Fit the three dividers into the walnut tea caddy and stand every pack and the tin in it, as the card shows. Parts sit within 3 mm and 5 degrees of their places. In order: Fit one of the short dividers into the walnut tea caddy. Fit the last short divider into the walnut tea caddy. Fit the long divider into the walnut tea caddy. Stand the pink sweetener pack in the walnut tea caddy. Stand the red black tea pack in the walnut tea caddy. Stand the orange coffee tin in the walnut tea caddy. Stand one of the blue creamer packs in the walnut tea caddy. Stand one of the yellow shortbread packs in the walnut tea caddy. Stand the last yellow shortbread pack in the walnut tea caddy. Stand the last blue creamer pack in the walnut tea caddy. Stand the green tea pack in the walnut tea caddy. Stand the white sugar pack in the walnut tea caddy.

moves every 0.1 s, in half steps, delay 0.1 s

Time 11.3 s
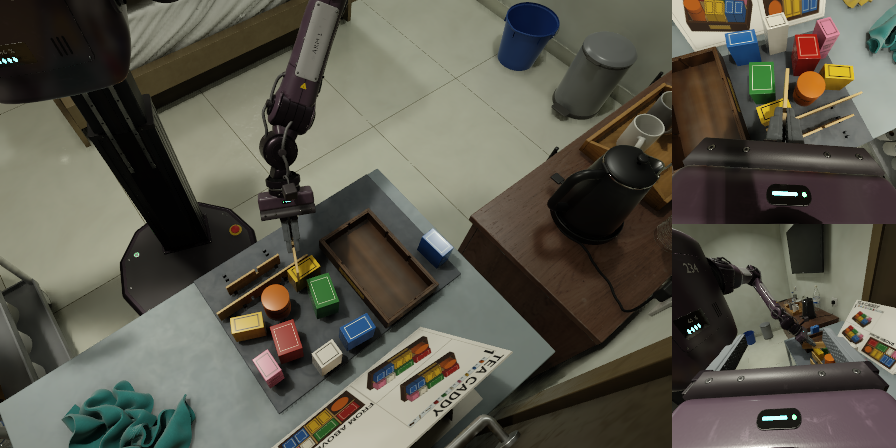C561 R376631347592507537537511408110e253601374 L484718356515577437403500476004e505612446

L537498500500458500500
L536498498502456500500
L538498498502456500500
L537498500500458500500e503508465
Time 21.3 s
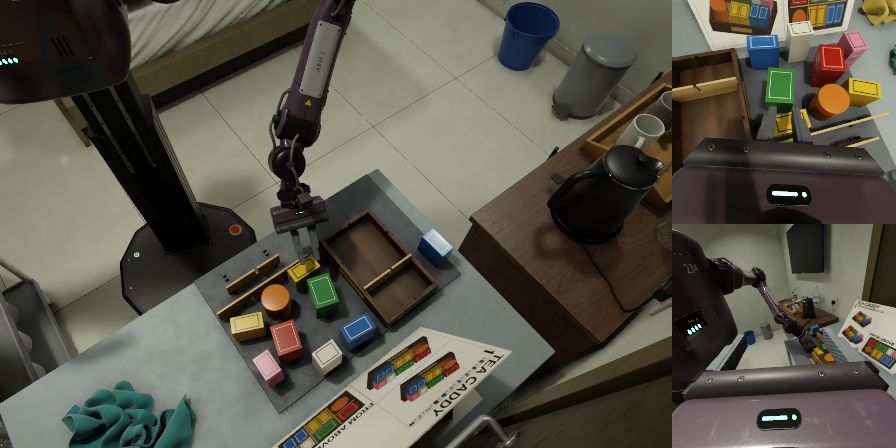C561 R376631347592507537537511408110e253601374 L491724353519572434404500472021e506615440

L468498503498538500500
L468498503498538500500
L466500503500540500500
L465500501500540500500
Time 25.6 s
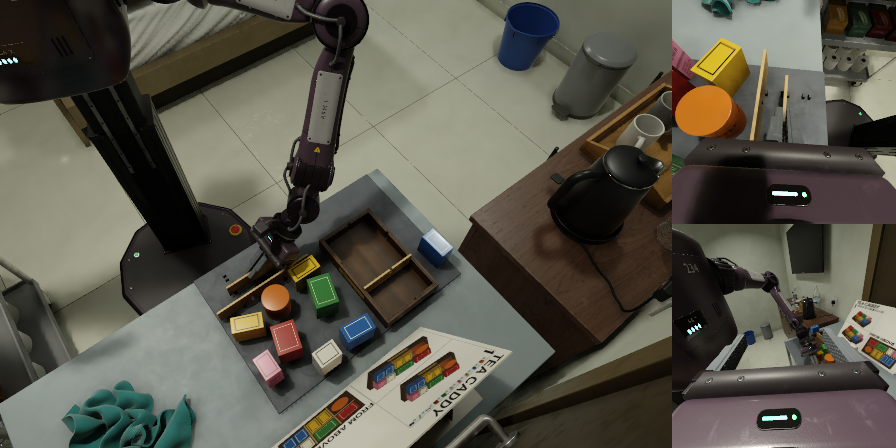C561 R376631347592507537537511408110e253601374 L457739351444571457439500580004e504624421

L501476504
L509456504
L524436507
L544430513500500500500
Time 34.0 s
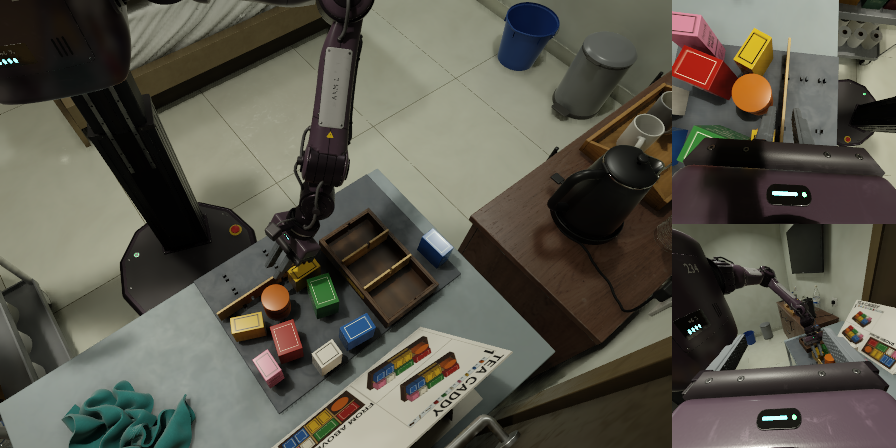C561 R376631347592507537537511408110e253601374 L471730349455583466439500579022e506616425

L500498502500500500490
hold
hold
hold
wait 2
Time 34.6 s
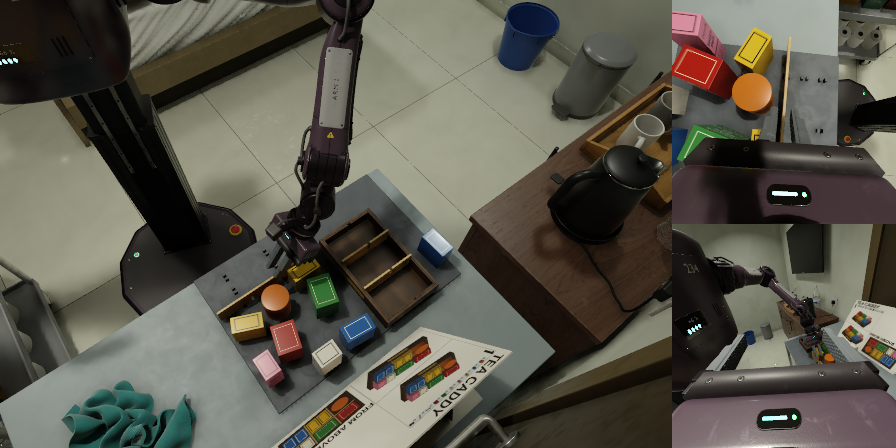C561 R376631347592507537537511408110e253601374 L471730349455583466439500579013e506616425

hold
L494508499
L489522496
L486536493
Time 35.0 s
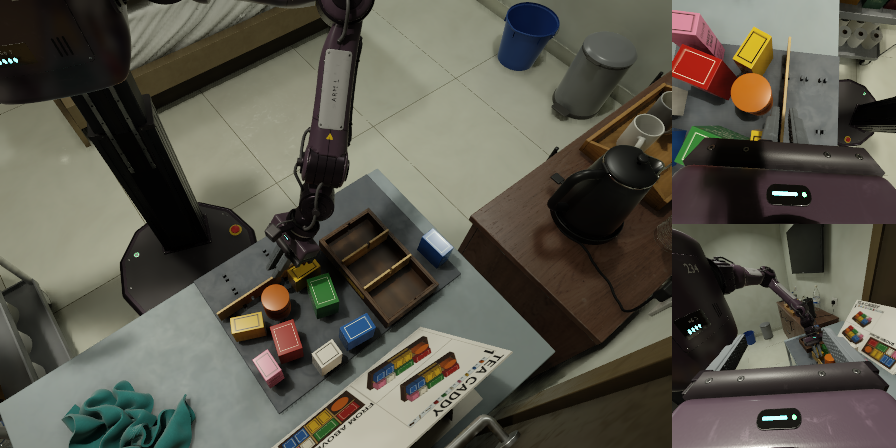C561 R376631347592507537537511408110e253601374 L471731349455583466439500579012e506617425

L485544489e491522457
L486536491
L489524494498502498500
L494514499
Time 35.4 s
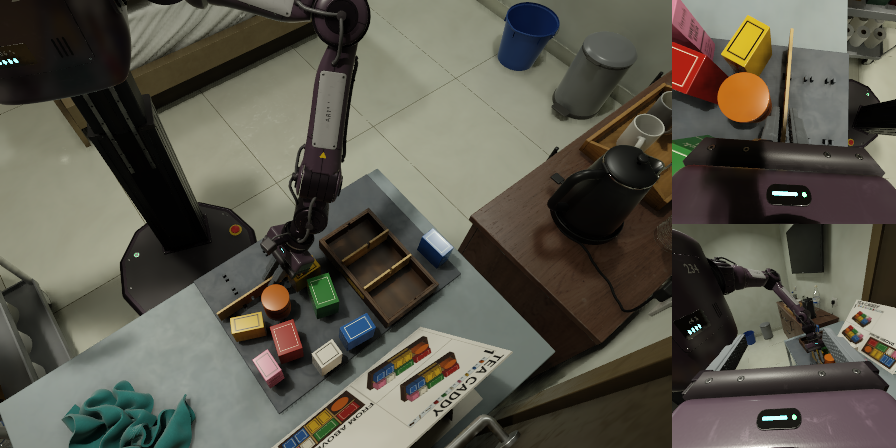C561 R376631347592507537536511408110e253601374 L468740346455583466439500580012e505621418

hold
hold
hold
L498498500500500500487
hold
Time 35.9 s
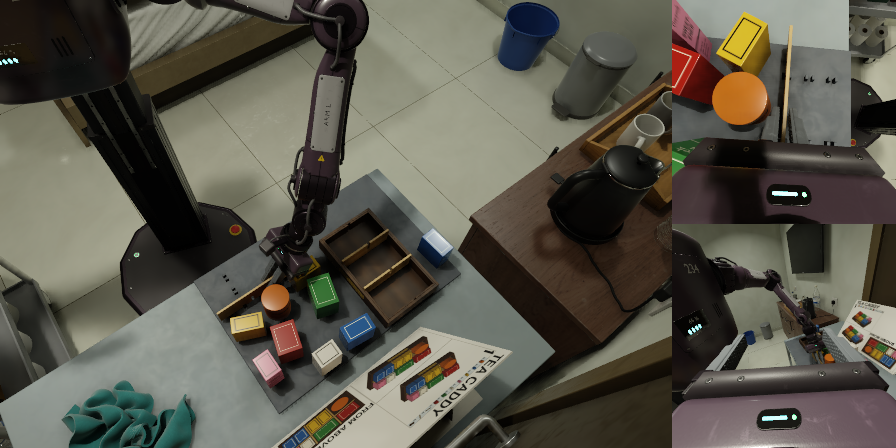C561 R376631347592507537537511408110e253601374 L467741346455583466440500580012e504622416

hold
hold
hold
hold
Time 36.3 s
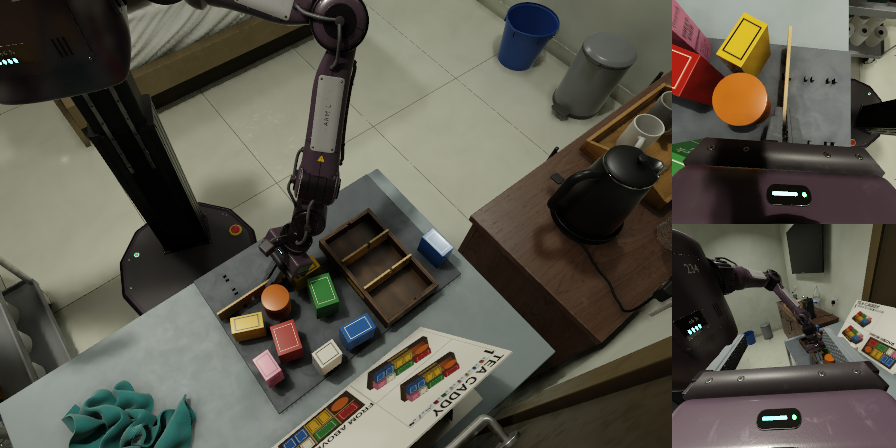C561 R376631347592507537537511408110e253601374 L467741346455583466440500580004e504622416

hold
L500488502
L500472502
L500448502
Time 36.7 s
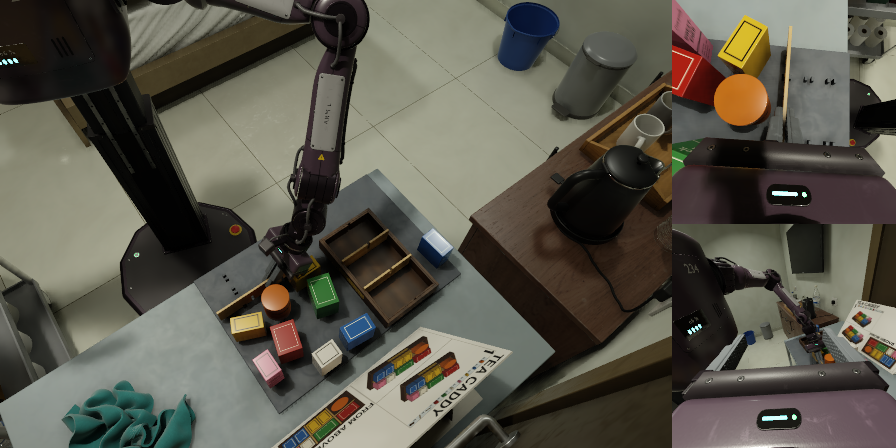C561 R376631347592507537537511408110e253601374 L467739346455583466440500580004e504622417

L500424500
L507414505500492500500
L518418508500484500500
L535440511500476502500
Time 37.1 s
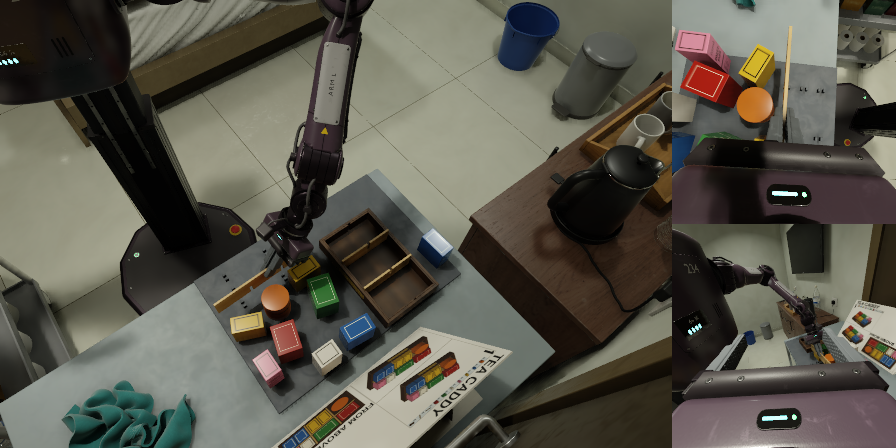C561 R376631347592507537537511408110e253601374 L469723346457583464436501577004e507615426

L550466512500468502500
L554484513500464500500
L552494514502464500500
L552498515502462500500
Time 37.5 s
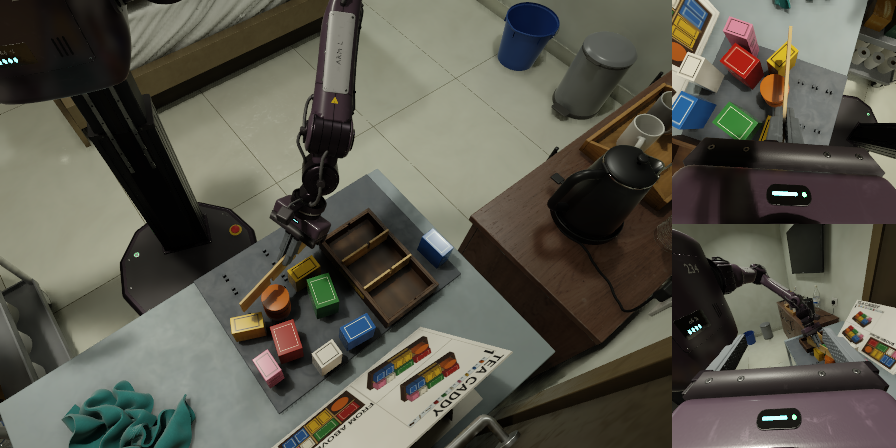C561 R376631347592507537537511408110e253601374 L479716349467583455419500559004e506611439

L550498514500462498500
L548498514500464498500
L548498512500464500500
L548498512500464500500
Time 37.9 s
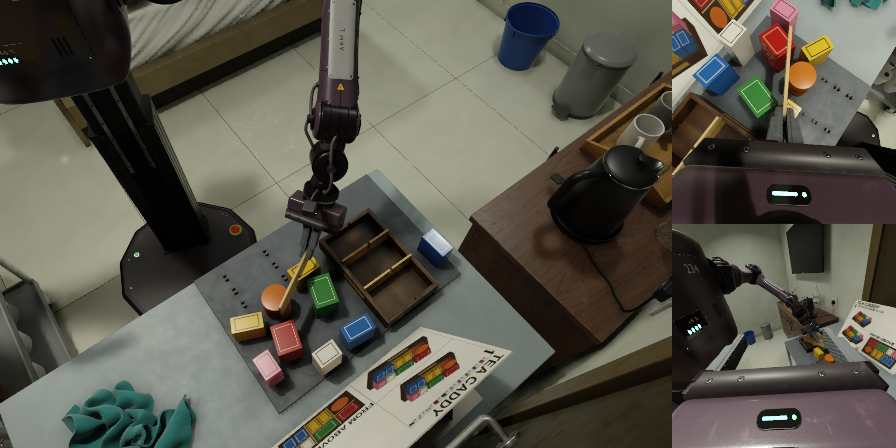C561 R376631347592507537537511408110e253601374 L491716352481583448406500534004e505610446

L546500515500464500500
L546498513500464500500
L546498513500464500500
L546498513500464498500
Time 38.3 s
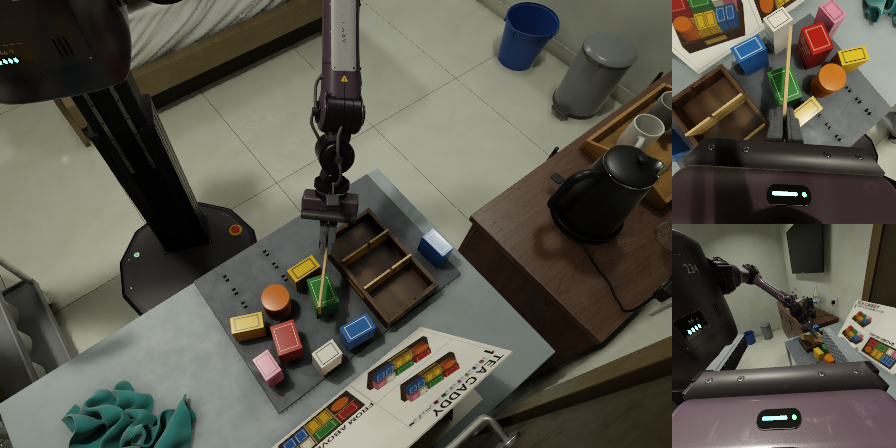C561 R376631347592507537537511408110e253601374 L502716355496583445400499507004e504609450

L546498515502462498500
L548498514502462500500
L548498514500464500500
L550500516500464500500
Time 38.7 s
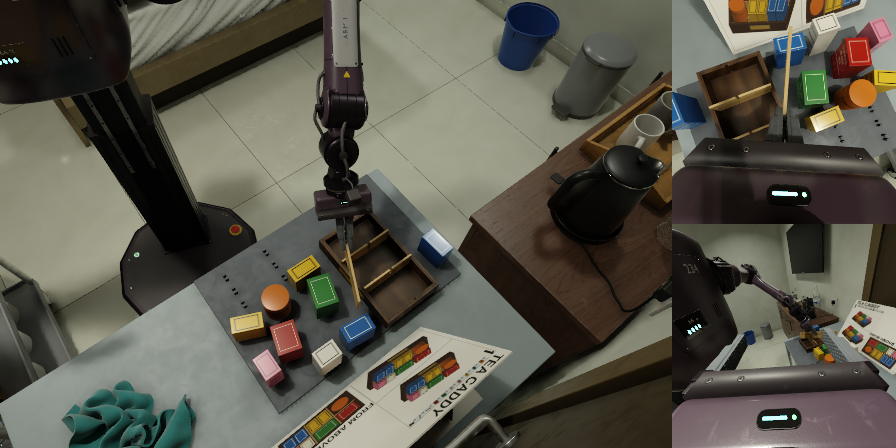C561 R376631347592507537537511408110e253601374 L512716357512584447402500478004e504608452

L550502516500464500500
L552508515500464500500
L552516515502464500500
L544524513502468500500
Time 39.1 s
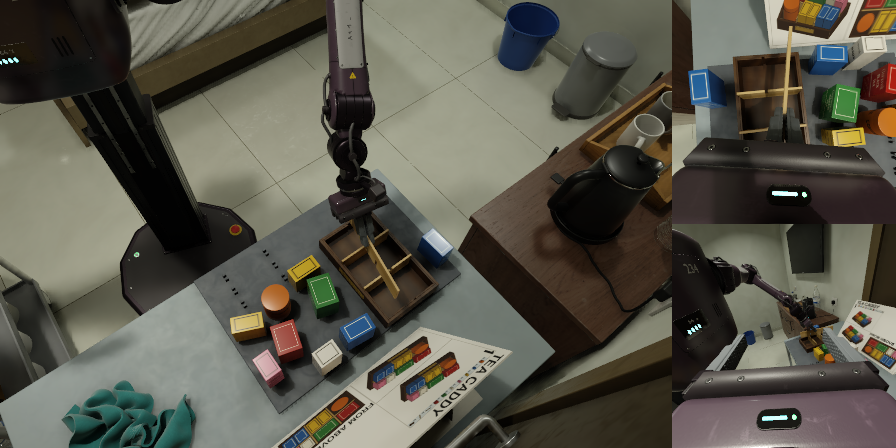C561 R376631347592507537537511408110e253601374 L524718361526584452412499452004e504608452

L531532510500476500500
L516530507500486498500
L503520503
L499508504500500500500
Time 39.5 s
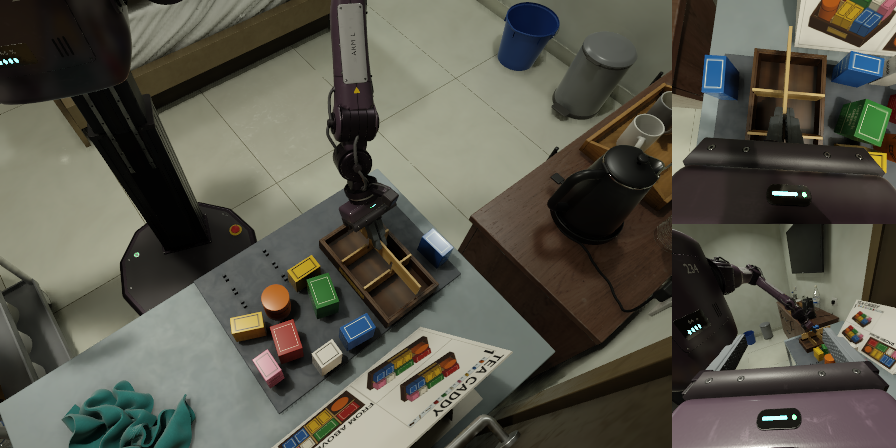C561 R377631347592507537536511408110e253601374 L530725362533584457421500439004e505610446

hold
hold
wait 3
L498498500
L496498501
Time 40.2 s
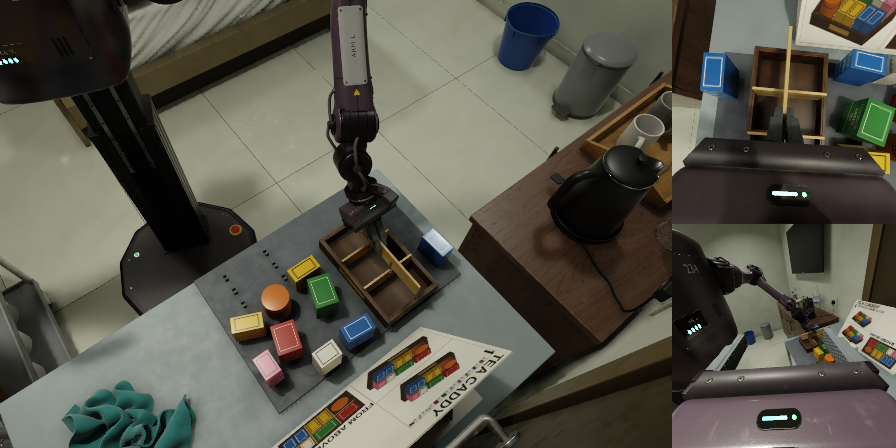C561 R376631347592507537537511408110e253601374 L530725363532584457421500439004e505611445

hold
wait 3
L498500500
L498504500
L498506500
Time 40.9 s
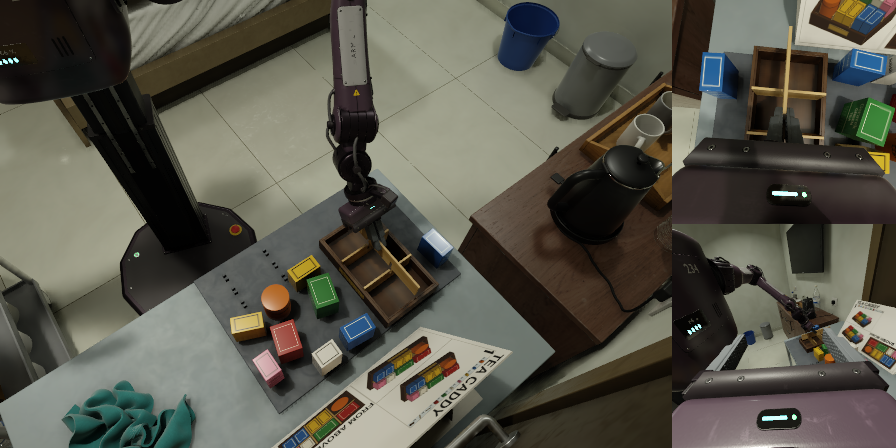C561 R376631347592507537537511408110e253601374 L530725362532584457421500439004e505611445

L498508500
L498508502
L498508502
L498508502
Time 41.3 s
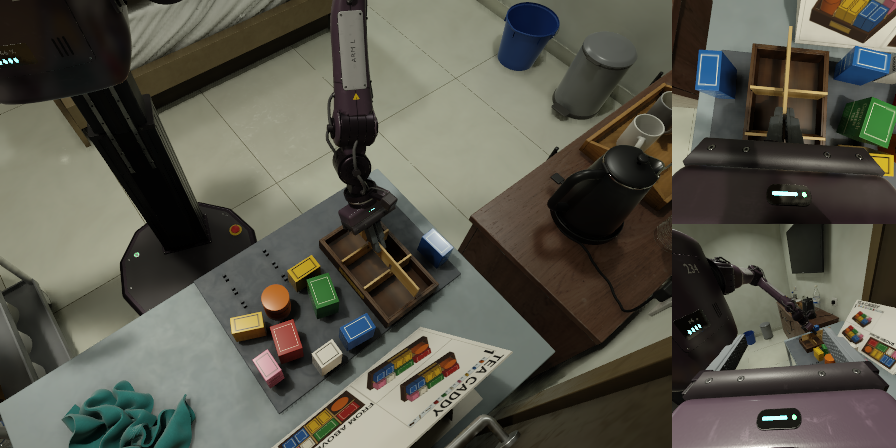C561 R376631347592507537537511408110e253601374 L530727362532584457421500439004e506612444

L498508502
L498508500
L498508500
L500506500
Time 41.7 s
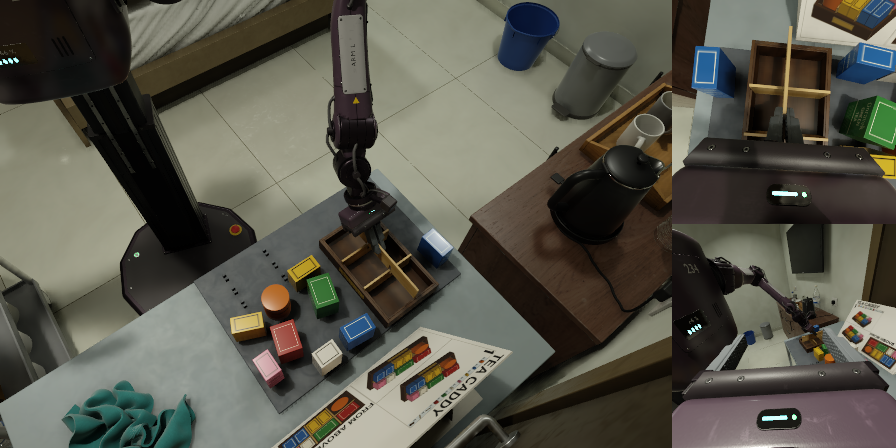C561 R376631347592507537537511408110e253601374 L530730362532584457421500439004e506613442

L500502500
L500502500500500498500
hold
L498502502498500498500
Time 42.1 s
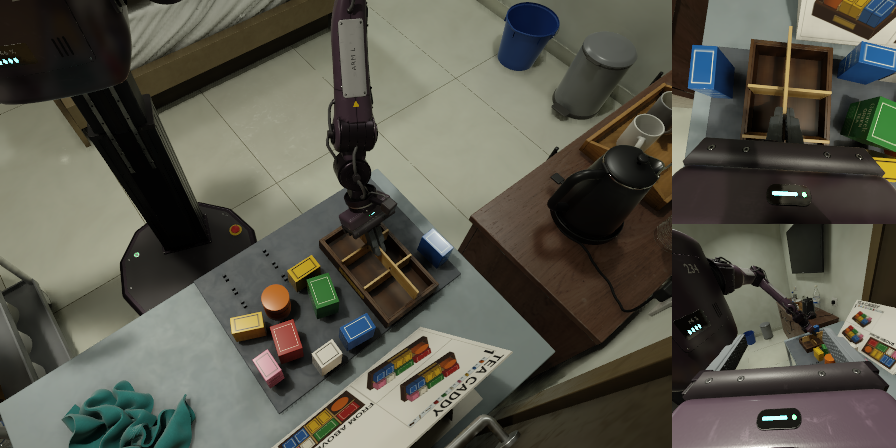C561 R376631347592507537537511408110e253601374 L531731362533584457421500439004e506613441

L497504503
L497504503498500498500
L498504502
L498506502498500498500
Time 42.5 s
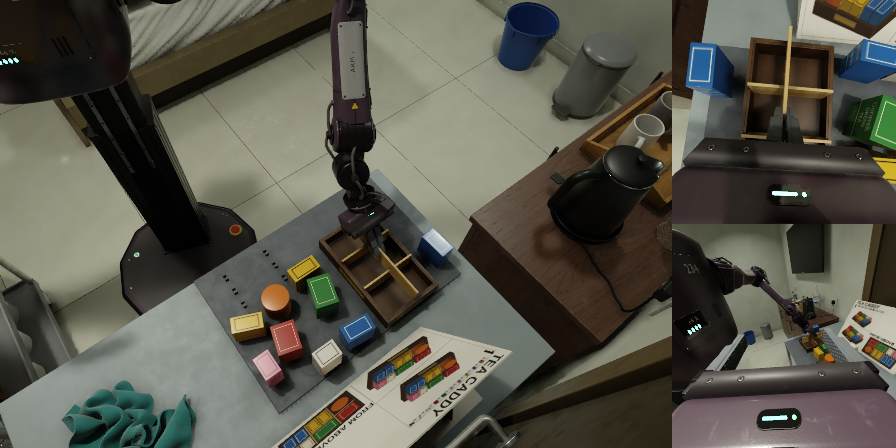C561 R376631347592507537537511408110e253601374 L530732362534583456421500439004e506614440

L497508503
L498508502
L498508502
L498508500
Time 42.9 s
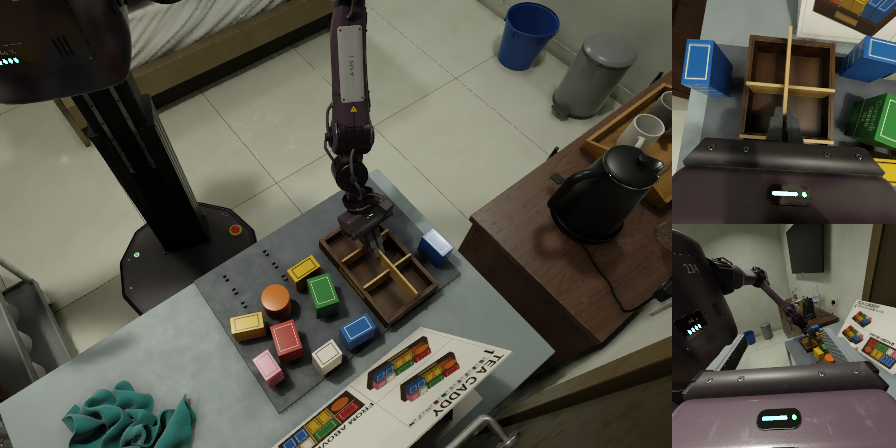C561 R376631347592507537536511408110e253601374 L530734362534583455421500439004e506615439

L498508500
L498506502
L498506502
L498508502
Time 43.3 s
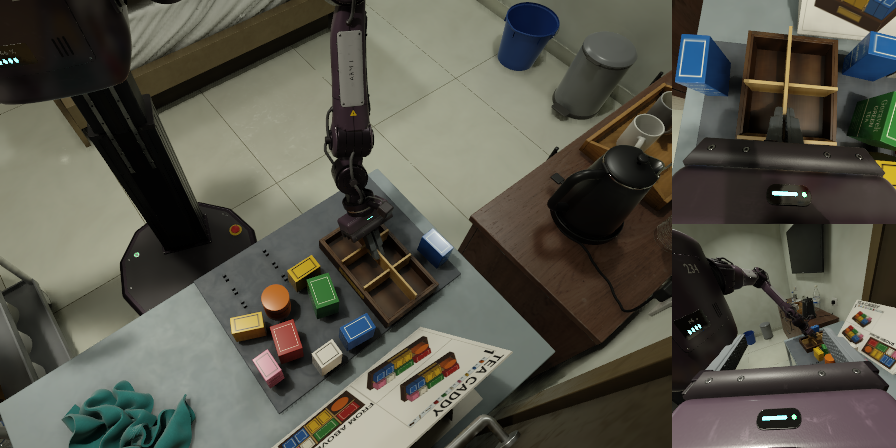C561 R376631347592507537537511408110e253601374 L530736362534583455421500439004e506616438

L498508502
L498508500
L498504500
hold
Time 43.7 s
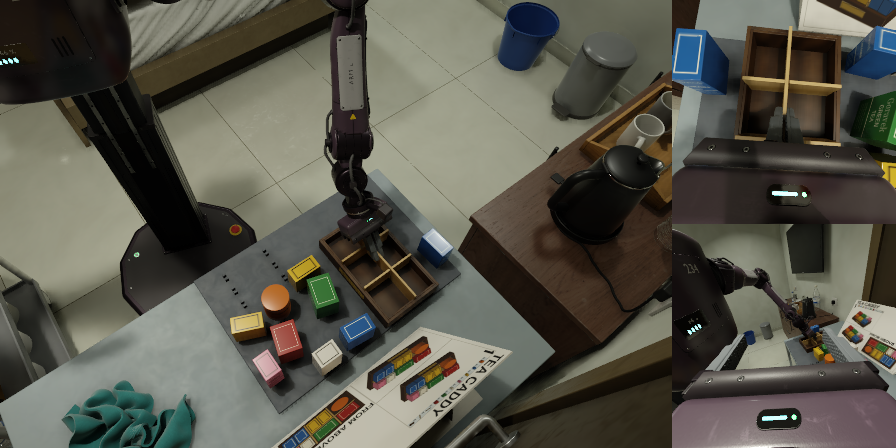C561 R376631347592507537537511408110e253601374 L530739362534583455421500439004e506617436

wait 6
L498498502500500500540
L498498502500500500540
L498498500500500500540
L498498500500500500540
L498498500500500500540
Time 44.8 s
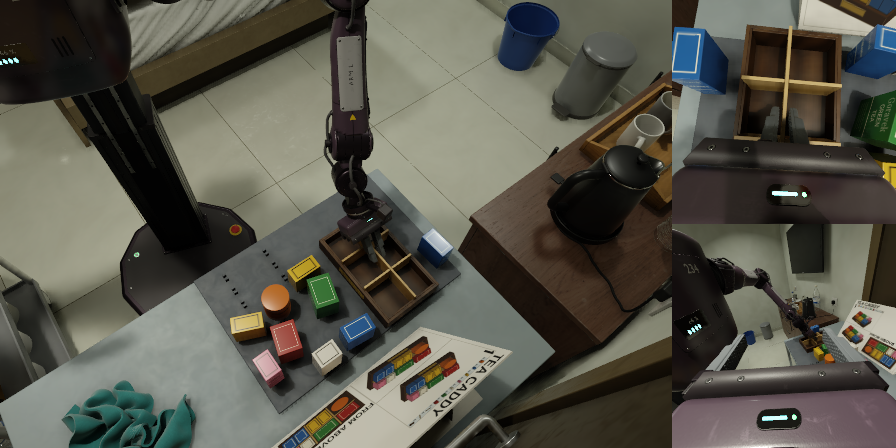C561 R376631347592507537537511408110e253601374 L530739362534583455421500439021e506617436

L498498502500500500540
L498498502500500498531
hold
L498498500500500500500
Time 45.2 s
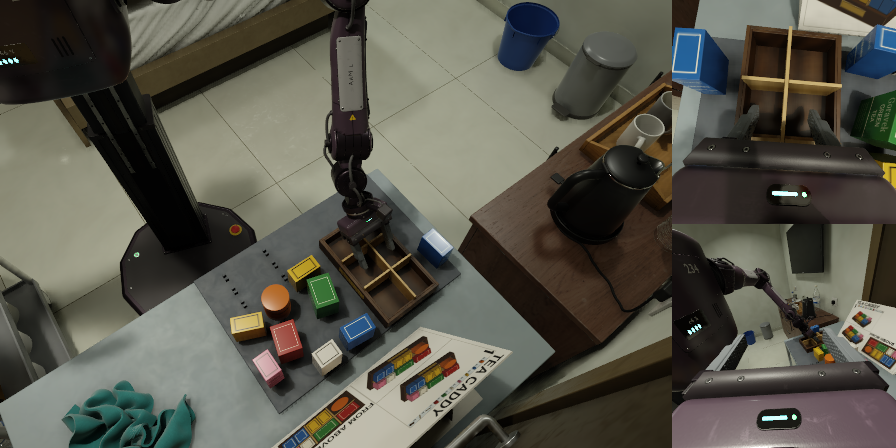C561 R376631347592507537537511408110e253601374 L530739362534583455421500439073e506617436

hold
L498488500
L496470499500502500500
L488452490500508498500
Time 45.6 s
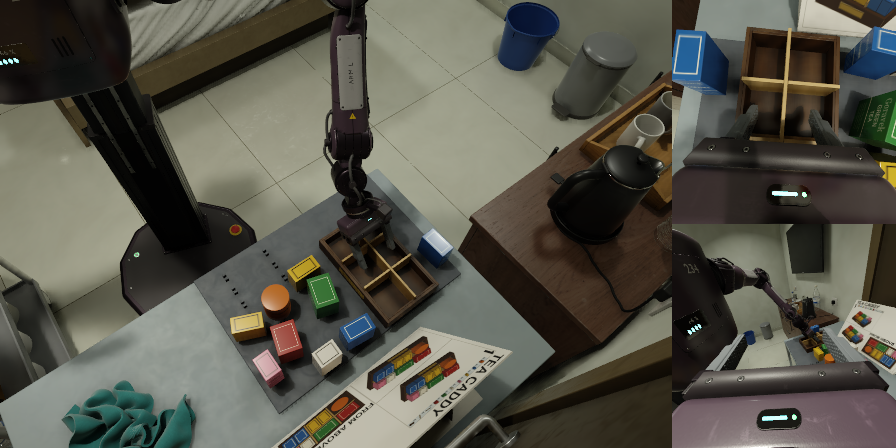C561 R376631347592507537537511408110e253601374 L530737362534583455421500439073e506617436

L474440475498522498500
L463444463496532499500
L458460454496534499500
L454472448495536497500
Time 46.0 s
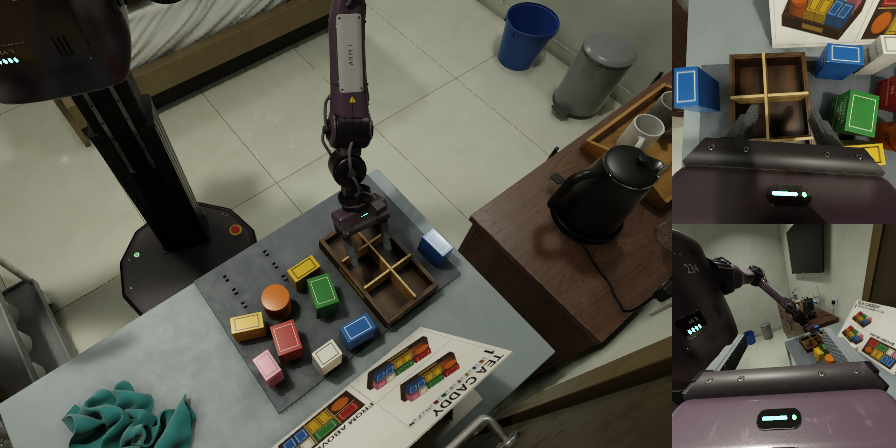C561 R376631347592507537537511408110e253601374 L524726356527581448411500454073e506612443

L453484451495536497500
L455490452494536499500
L456494454494536499500
L456496456496536499500
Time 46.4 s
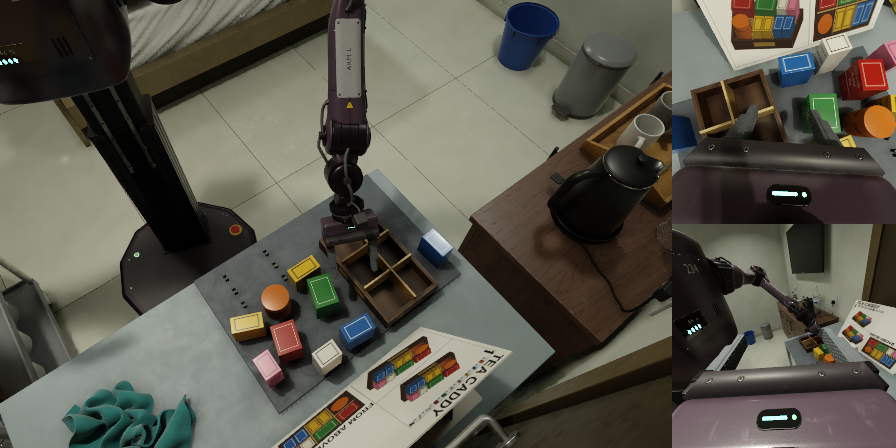C561 R376631347592507537537511408110e253601374 L515723344512579440402500481073e506613440

L456498456496536501500
L458498458494534501500
L458498458494534501500
L458498458496536501500
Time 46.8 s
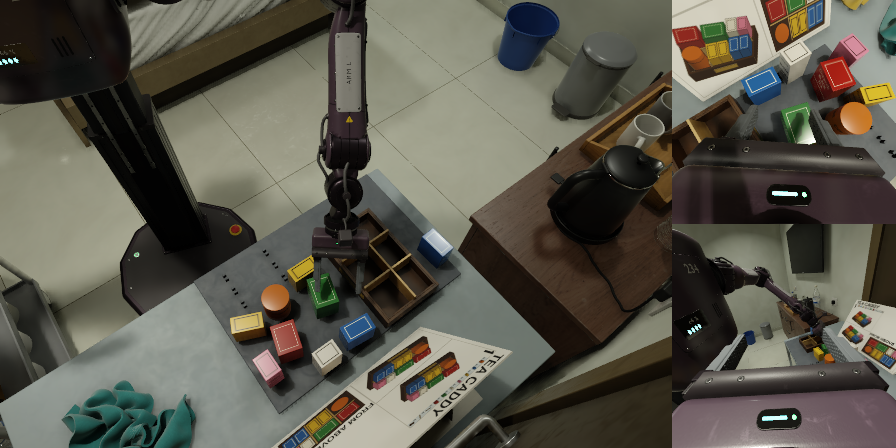C561 R376631347592507537536511408110e253601374 L505723334495577436400500508073e506616434

L458496458496536501500e498508453
L456496458494536501500e497506446
L456498458494536501500e494510444
L456498456494534501500
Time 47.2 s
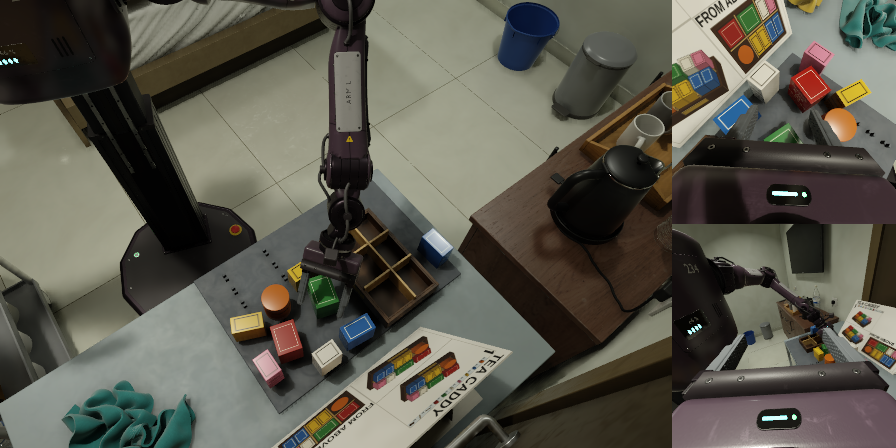C561 R376631347592507537536511408110e253601374 L496722324476574437406500535073e506617424

L456498456497534503500
L456498454497536503500
L453498453497536503500
L451498451497534503500
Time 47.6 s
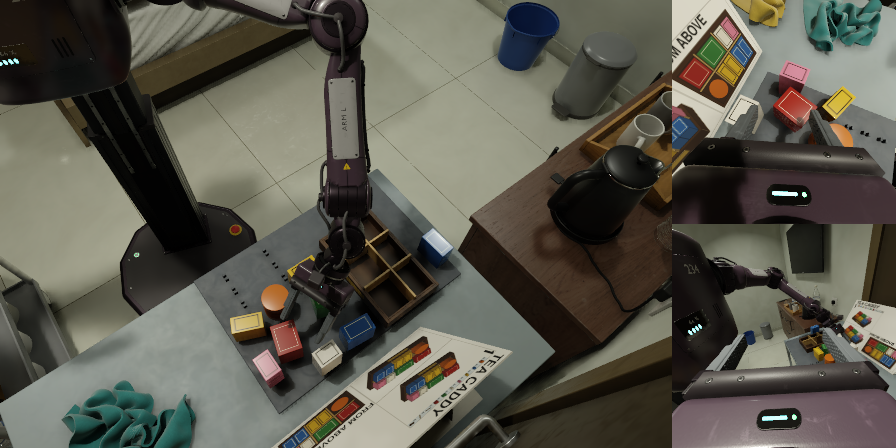C561 R376631347592507537536511408110e253601374 L487723313459572444419500559073e504620412

L448498448495534503500
L451498453497530503500
L462498463498522502500
L477496476498514500500
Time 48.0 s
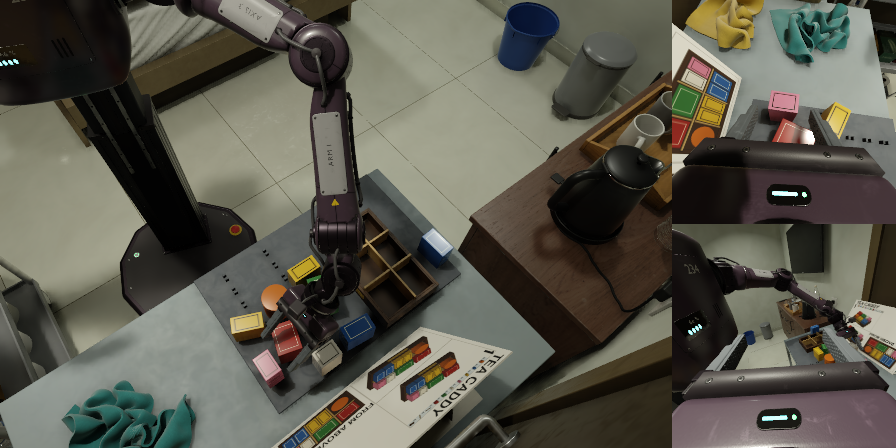C561 R376631347592507537536511408110e253601374 L476723302444569454436500577073e497624396

L491498494
hold
hold
hold
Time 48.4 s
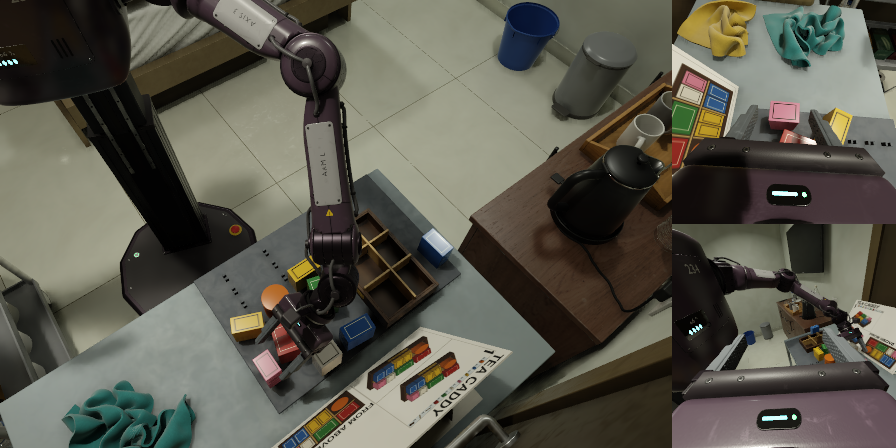C561 R376631347592507537537511408110e253601375 L474722300442569456439500579073e495625392

hold
hold
L498500502
L500500502
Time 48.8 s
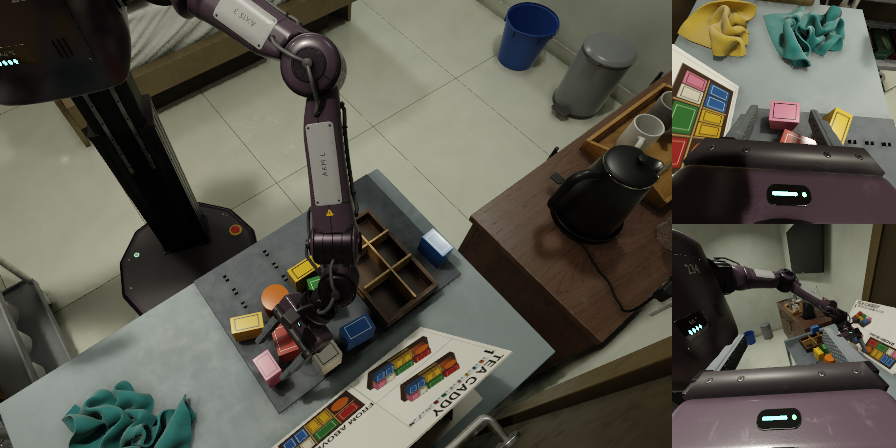C561 R376631347592507537537511408110e253601374 L474723300442569456439500579073e495625392

hold
hold
hold
L494510499
L489522496500502502500
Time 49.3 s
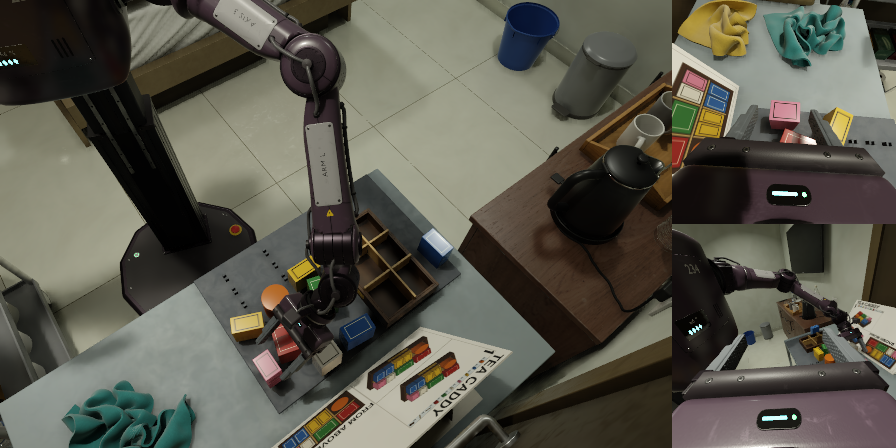C561 R376631347592507537537511408110e253601375 L474723300442569456439500579073e494625392

L484530493
L484532491
L484526493
L491518496
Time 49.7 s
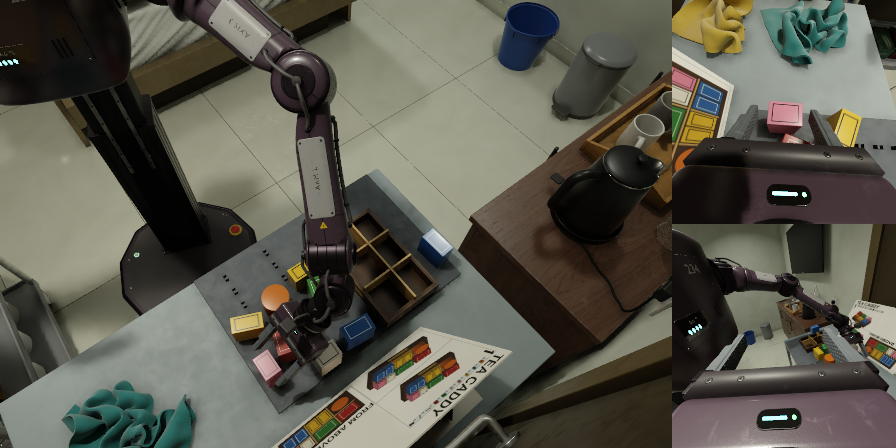C561 R376631347592507537536511408110e253601374 L472729298441568457440499580073e490631388

L496508501
L498500502
hold
hold
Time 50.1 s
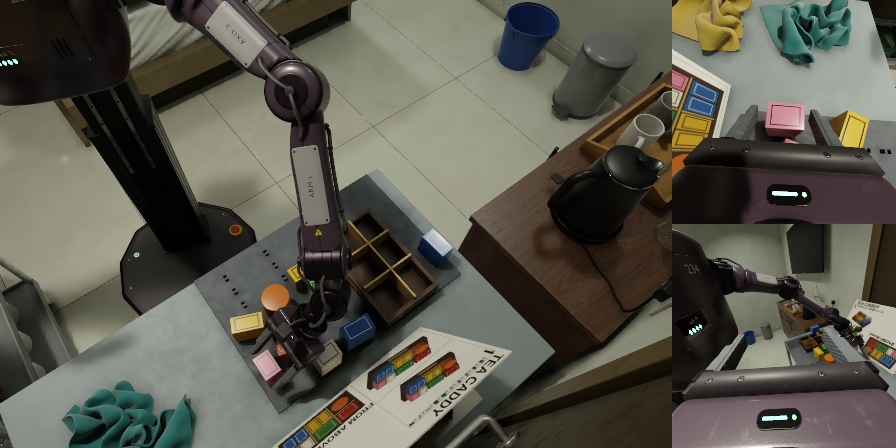C561 R376631347592507537537511408110e253601375 L470732297441568456440499580073e488633387

hold
hold
hold
hold
hold
L501498504500500500474
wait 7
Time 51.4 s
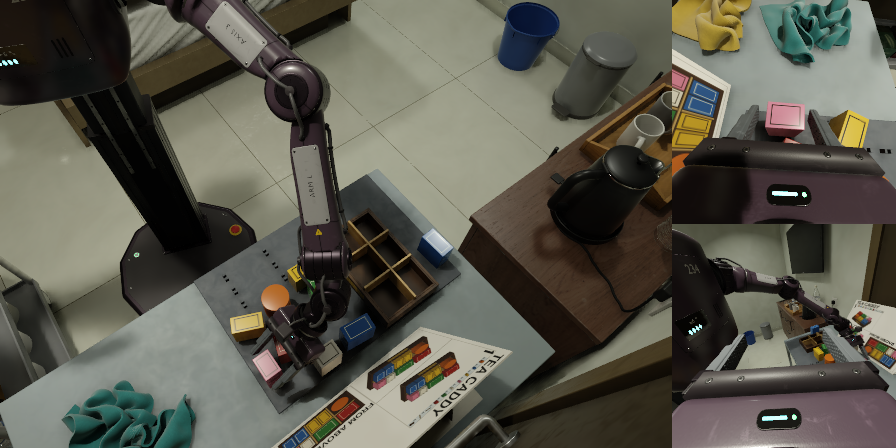C561 R376631347592507537537511408110e253601375 L470732297441568456440499580063e488633387

hold
L498498502498500500496
L498488502
L498474502
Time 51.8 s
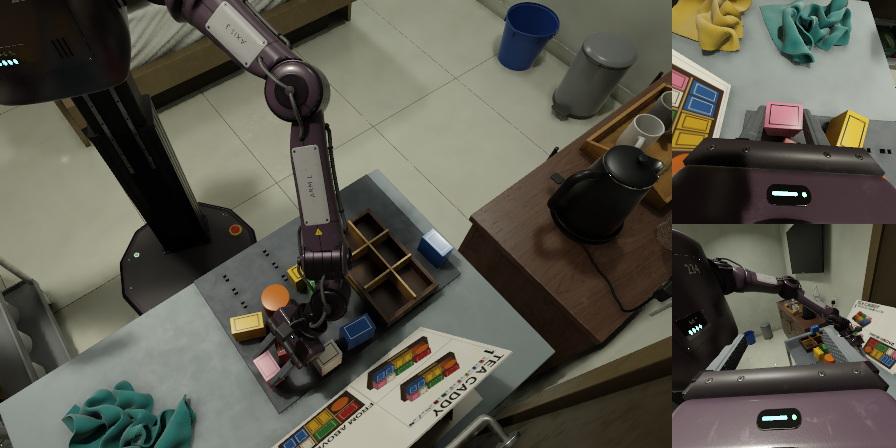C561 R376631347592507537537511408110e253601375 L470732297441568456440500580050e488633387

L500454502
L500430502
L505412505500498500500
L510402510502494500500
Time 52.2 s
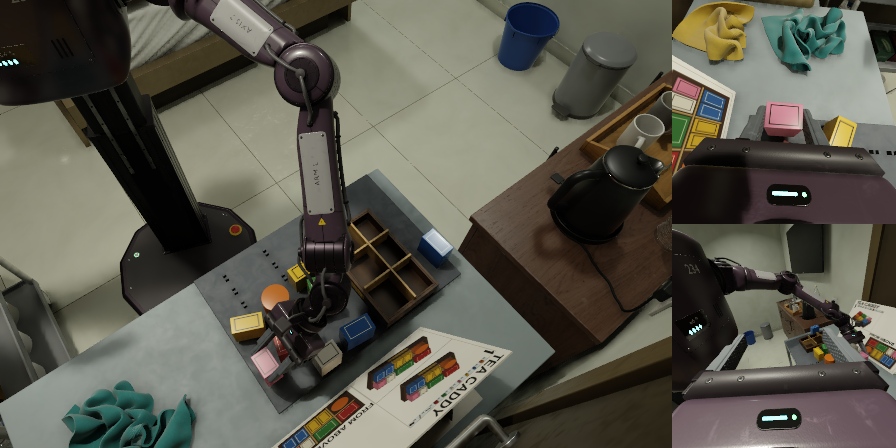C561 R376631347592507537537511408110e253601375 L470722297442568456440500580049e493626390

L529414520502484500500
L554440534500474500500
L570468542498466502500
L572486542498464502500
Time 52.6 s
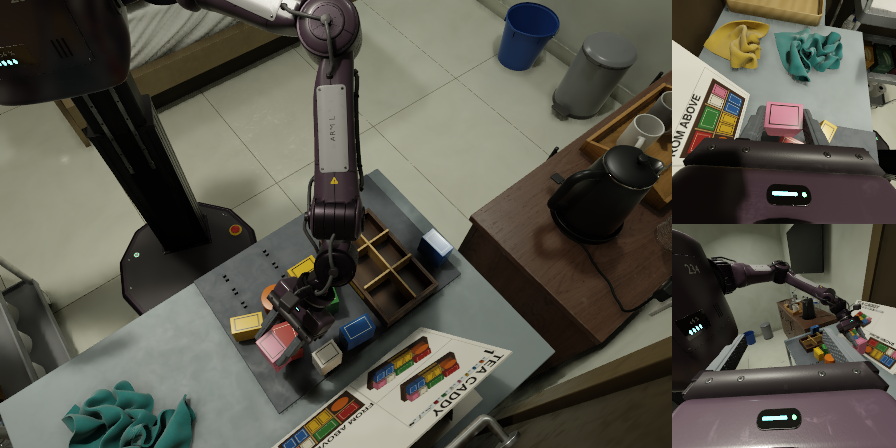C561 R376631347592507537537511408110e253601375 L477705301448569449430500572049e502614403

L570496540500464500500
L568498539500464500500
L563498538500464500500
L561498538500464500500
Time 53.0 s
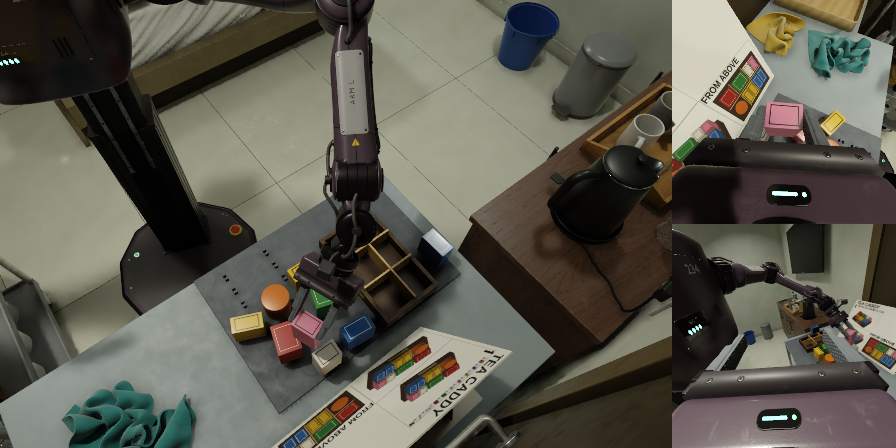C561 R376631347592507537537511408110e253601374 L493703310464568436413500549049e506613419

L561498538500464500500
L563498536500464500500
L561498536500464498500
L559500537500464498500
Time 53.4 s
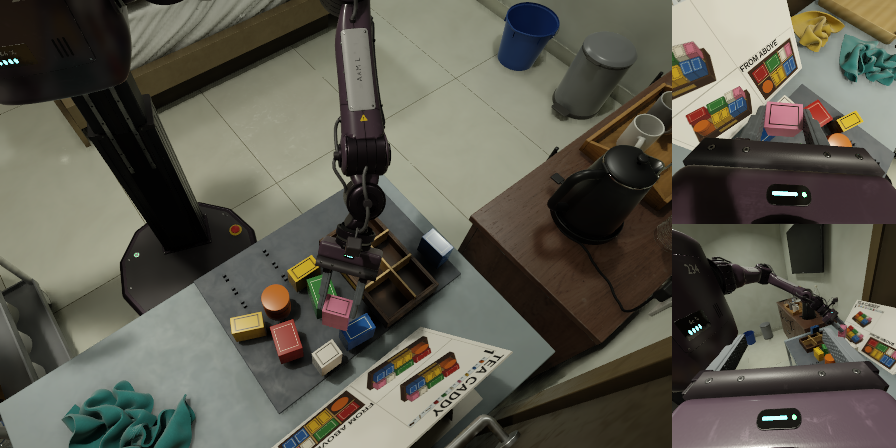C561 R376631347592507537537511408110e253601374 L507703318482568429403499524049e507612430

L560498534500464500500
L559498537500464500500
L561498538500464500500
L561498538500464500500
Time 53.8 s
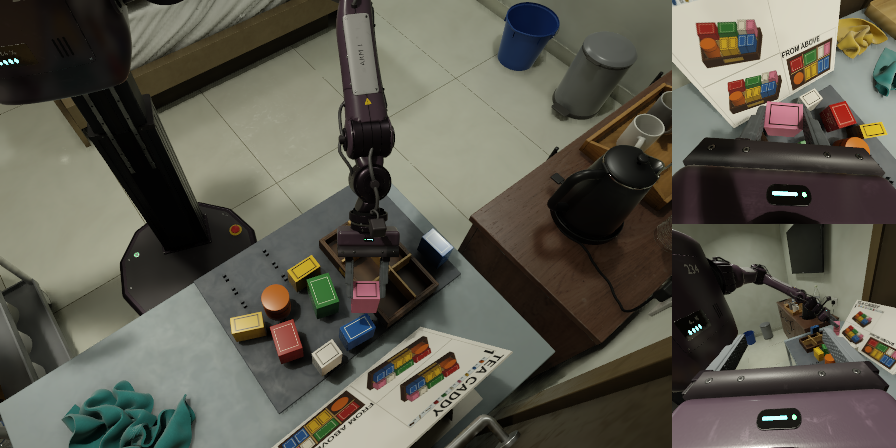C561 R376631347592507537537511408110e253601374 L521703326503568427400500496049e507611438

L561498538500464500500
L566498539500462498500
L568502541500462498500
L571508544500464500500
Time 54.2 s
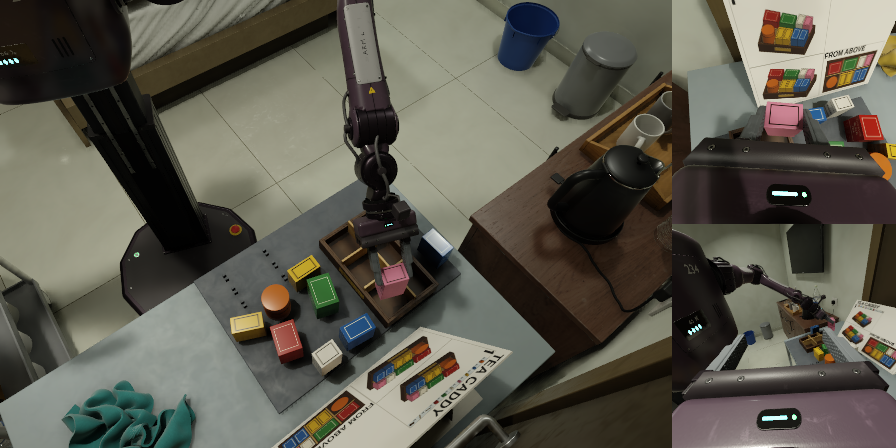C561 R376631347592507537537511408110e253601374 L535703335523568431405500468049e506611443

L566522543500466500500
L561540538500466500500e505508474
L543548528502474500500e505510464
L521538512500488498500e505510464
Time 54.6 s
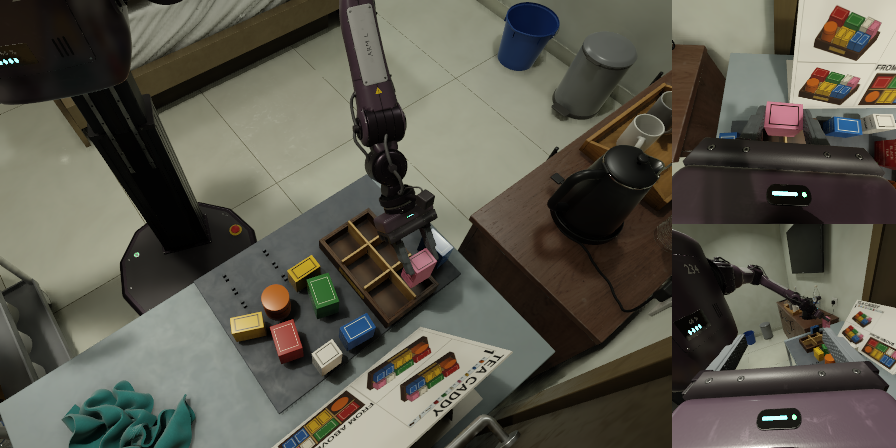C561 R376631347592507537537511408110e253601374 L550709344541569440417499444049e506611442

L503526505e501510477
L499508504
hold
hold
